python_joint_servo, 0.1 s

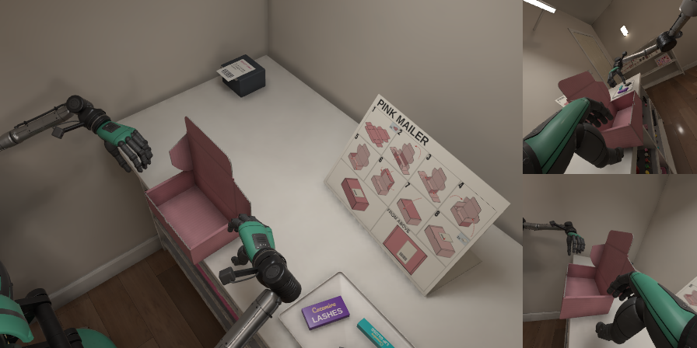R joints 58 46 -31 75 116 -76 -44, 577 -203 926, -12 55 -83, 50 76 43, 55, tips 15 12 124, 21 81 125, 4 82 125, -13 82 122, -28 85 110. L joints 34 53 -17 102 115 -64 -53, 508 172 916, 9 -53 -84, -32 79 -53, 52, tips 15 -13 125, 21 -80 125, 4 -81 125, -12 -81 122, -27 -83 110. Torso joints 190. Base. Camera 288 -713 1820, 39 54 -75, 79 -61 -2
right.servo_j([1.014, 0.802, -0.538, 1.304, 2.020, -1.333, -0.775])
right.gripper.move(0.055)
right.move_thumb(0.015, 0.012, 0.124)
right.move_index(0.021, 0.081, 0.125)
right.move_middle(0.004, 0.082, 0.125)
right.move_ring(-0.013, 0.082, 0.122)
right.move_little(-0.028, 0.085, 0.110)
left.servo_j([0.602, 0.928, -0.294, 1.775, 2.008, -1.118, -0.924])
left.gripper.move(0.052)
left.move_thumb(0.015, -0.013, 0.125)
left.move_index(0.021, -0.080, 0.125)
left.move_middle(0.004, -0.081, 0.125)
left.move_ring(-0.012, -0.081, 0.122)
left.move_little(-0.027, -0.083, 0.110)
torso.move(0.190)
base.move(0.000, 0.000, 0.000)

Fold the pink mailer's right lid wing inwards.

right.servo_j([0.976, 0.829, -0.512, 1.312, 2.043, -1.268, -0.654])
right.move_index(0.021, 0.082, 0.125)
right.move_ring(-0.013, 0.083, 0.122)
left.servo_j([0.621, 0.945, -0.333, 1.857, 1.914, -1.079, -0.883])
left.gripper.move(0.044)
left.move_thumb(0.015, -0.021, 0.124)
left.move_index(0.021, -0.076, 0.124)
left.move_middle(0.004, -0.079, 0.124)
left.move_little(-0.027, -0.082, 0.110)
